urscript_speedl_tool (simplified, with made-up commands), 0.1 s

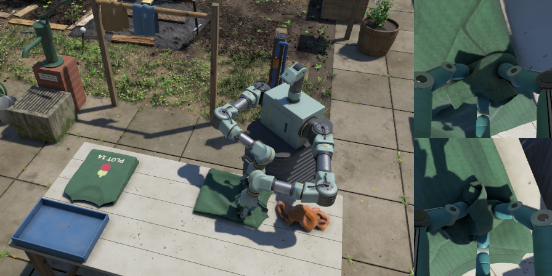R 228 1482 1259, -20 98 6, 95 18 26, 36, tips 0 -29 144, 22 13 143, -21 12 143. L 183 1482 1094, -20 98 6, -27 0 -96, 42, tips 0 31 145, 25 -14 145, -25 -14 145. Base. Camera 1523, 0 68 73, 100 -1 0

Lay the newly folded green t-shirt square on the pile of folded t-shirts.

right: speedl(in_tool([0.003, 0.015, -0.003, -0.15, -0.15, 0.00]), a=5)
right: rq_move(212)
right: set_thumb([0.000, -0.006, 0.012])
right: set_index([0.027, 0.018, 0.024])
right: set_middle([-0.025, 0.007, 0.024])
left: speedl(in_tool([0.009, 0.006, -0.004, 0.01, 0.16, -0.08]), a=5)
left: rq_move(216)
left: set_thumb([0.000, 0.010, 0.021])
left: set_index([0.021, -0.016, 0.025])
left: set_middle([-0.022, -0.016, 0.025])
set_base([0.000, 0.000, 0.00])
